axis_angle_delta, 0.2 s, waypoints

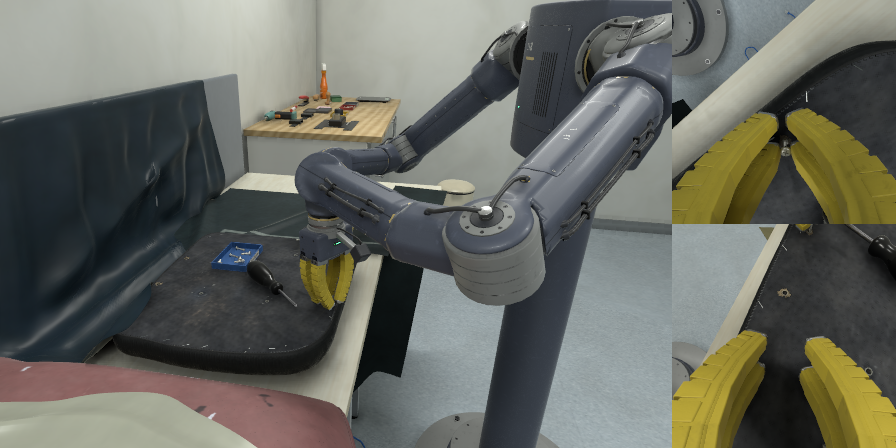R 521 3 95, 1 77 -64, 100 1 2, 31. L 534 217 88, -3 4 -100, 72 70 0, 6. Camera 548 957 563, -3 -92 -39, -100 3 1

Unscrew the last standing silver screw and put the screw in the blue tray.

right position: -0.1 0.0 -0.6; rotation: -0.18 0.97 -0.16 0.6; gripper: 3.0
left position: -0.1 0.0 -0.2; rotation: 0.00 0.00 1.00 6.0; gripper: 1.9
